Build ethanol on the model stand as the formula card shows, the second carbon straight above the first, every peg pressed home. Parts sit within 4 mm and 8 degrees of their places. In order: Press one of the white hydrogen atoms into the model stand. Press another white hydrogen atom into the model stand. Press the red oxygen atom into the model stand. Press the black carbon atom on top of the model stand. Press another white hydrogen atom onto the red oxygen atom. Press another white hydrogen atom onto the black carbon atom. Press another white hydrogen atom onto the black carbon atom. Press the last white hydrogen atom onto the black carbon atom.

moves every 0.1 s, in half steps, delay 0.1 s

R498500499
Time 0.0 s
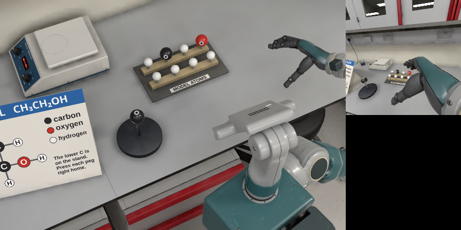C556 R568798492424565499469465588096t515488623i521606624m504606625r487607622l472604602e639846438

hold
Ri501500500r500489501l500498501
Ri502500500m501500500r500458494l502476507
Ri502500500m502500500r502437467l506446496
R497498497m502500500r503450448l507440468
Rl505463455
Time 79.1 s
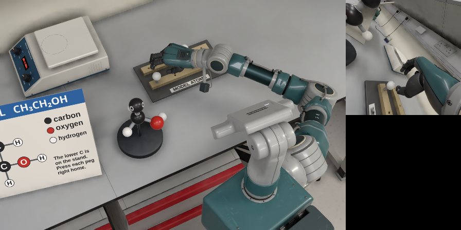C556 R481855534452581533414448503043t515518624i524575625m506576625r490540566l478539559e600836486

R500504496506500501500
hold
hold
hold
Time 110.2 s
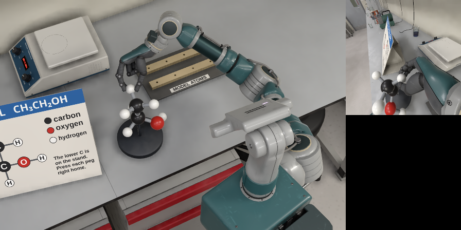C556 R460830496494576435404513524020t514530624i525565626m506566625r490543556l478542551e557825494

R494500504
R495496506
R495496506
hold
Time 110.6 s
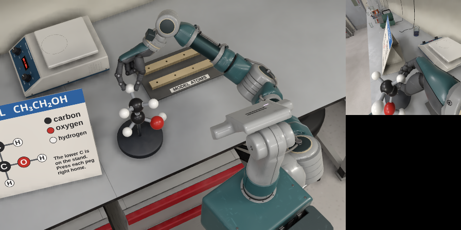C556 R459830496496576435403514522020t514528624i525563626m506564625r490543556l478542551e554824494

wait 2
Rt502517495i497490497m500493497
Rt500501500i500501500m500501500
Rt500499500
Rt500499500i500502500m500502500
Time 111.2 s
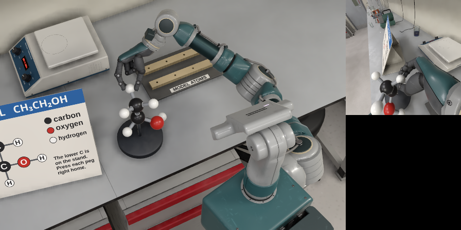C556 R459830497496576435403514522023t514526625i525563626m506564625r490543556l478542551e554824494

Rt500499499i500502500m500503500
Rt500499499i500503500m500503500
Rt500495499i500507499m500506500r500499502l500500502
Rt500497500i499506499r500498506l500499503
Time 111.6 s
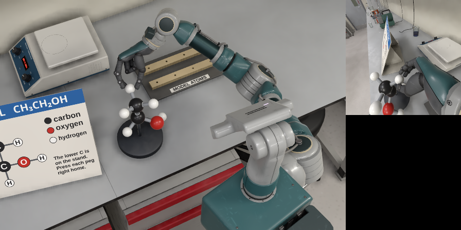C556 R458829497496576435404514523028t514524624i525566626m506567625r490543556l478542551e554824494

Rt501499500r500499505l501498506
Ri499501500
R500492504t501497500i499504500m500505500r500500502l500500503
R497480521r500500502l500500502
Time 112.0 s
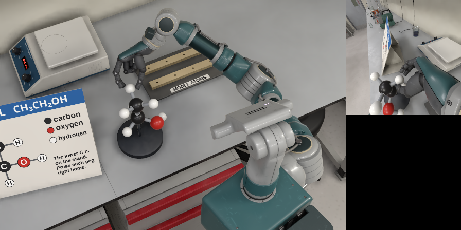C556 R458829497496576435404514523035t515522624i524572625m506571625r490541562l479540557e554824494

R497462536507502503500m500503500r500500502
R501446542518504508500r500500502
R514434537529506513500l500500501
R529426528535508514500r500500502e541464516
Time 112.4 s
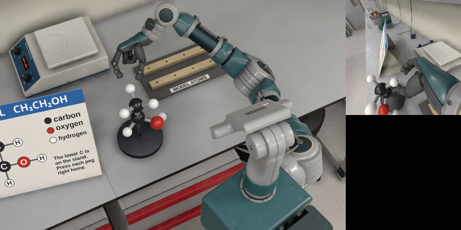C556 R458821505492580441404508525042t515519624i523575625m506575625r490541564l478540558e553817496

R538430517534510511500t500498500i500502500m500502500r500499501
R539438511531510509500r500499501
R527460503522506505500
R513480501
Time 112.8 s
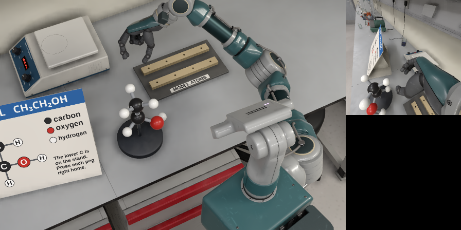C556 R465809510482590461405494531045t515517624i523577625m506577625r490540566l478540559e563812498

hold
hold
hold
hold
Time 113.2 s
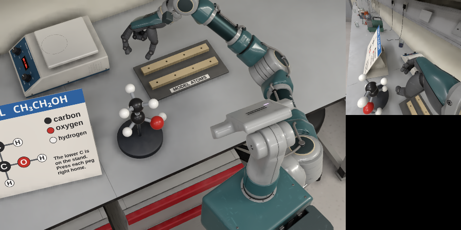C556 R466808511482591463405494532045t515517624i523577625m506577625r490540566l478540559e563812498

hold
hold
hold
hold
